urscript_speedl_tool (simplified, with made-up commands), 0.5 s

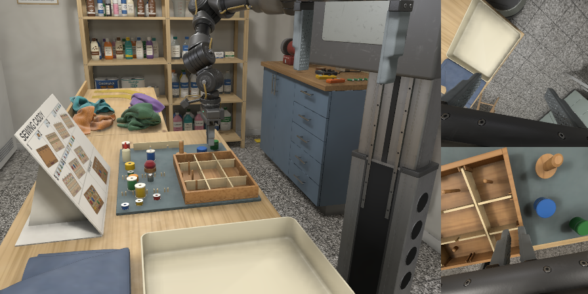R -31 415 1220, 0 100 0, -23 0 97, 14. L 144 59 458, 0 100 0, 60 0 -80, 110. Base. Camera 505, 0 34 94, 100 -1 0

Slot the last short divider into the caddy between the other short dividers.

right: speedl(in_tool([0.151, 0.172, -0.005, 0.00, 0.01, 0.02]), a=5)
right: rq_move(208)
left: speedl(in_tool([0.000, 0.000, 0.000, 0.00, 0.00, 0.00]), a=5)
left: rq_move(0)
set_base([0.000, 0.000, 0.000])
